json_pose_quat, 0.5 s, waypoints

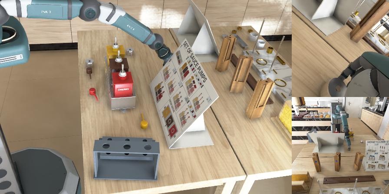R 814 -104 828, 2 7 -100, 97 -25 0, 26, tips 15 19 125, 16 76 126, 6 44 74. Base. Camera 24 -1144 1723, 41 65 -64, 88 -48 7
{"arm": {"position": [0.814, -0.104, 0.828], "rotation": [0.021, -0.790, -0.612, -0.027], "gripper": 0.026, "thumb": [0.015, 0.019, 0.125], "index": [0.016, 0.076, 0.126], "middle": [0.006, 0.044, 0.074]}, "base": [0.000, 0.000, 0.000]}

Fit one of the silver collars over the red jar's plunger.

{"arm": {"rotation": [0.022, -0.790, -0.612, -0.027], "gripper": 0.009, "thumb": [0.016, 0.032, 0.122], "index": [0.017, 0.062, 0.124], "middle": [0.007, 0.044, 0.069]}}
